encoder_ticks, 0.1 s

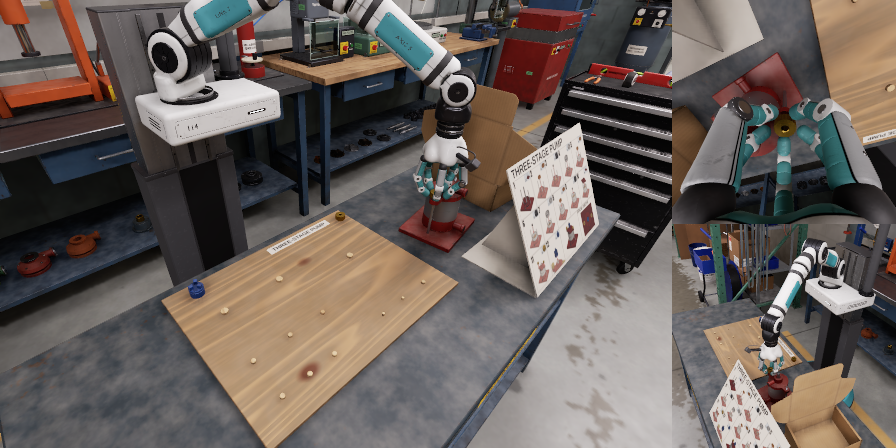R joints -31 54 70 0 56 -164, 632 344 149, 0 0 -100, -97 -25 0, 34, tips 0 -25 146, 23 -8 146, 15 20 146, -15 20 147, -24 -8 147. Torso joints 786. Base. Camera 1030 -377 609, -59 56 -59, 68 73 1
1697,2665,2845,2051,2682,185,34,0,-25,146,23,-8,146,15,20,146,-15,20,147,-24,-8,147,786,0,0,2048

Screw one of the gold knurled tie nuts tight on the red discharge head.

1697,2664,2846,2051,2681,134,34,0,-25,146,23,-8,146,15,20,147,-15,21,147,-24,-8,146,786,0,0,2048
